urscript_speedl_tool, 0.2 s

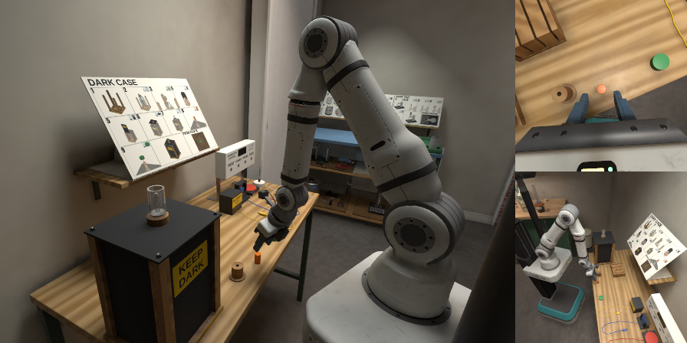R 37 503 722, -31 90 30, 70 0 71, 43. Base. Camera 586, 1 34 94, 100 -4 0

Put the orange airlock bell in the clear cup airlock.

speedl(in_tool([0.005, 0.004, 0.037, 0.00, 0.00, 0.00]), a=5)
rq_move(155)
set_base([0.000, 0.000, 0.00])
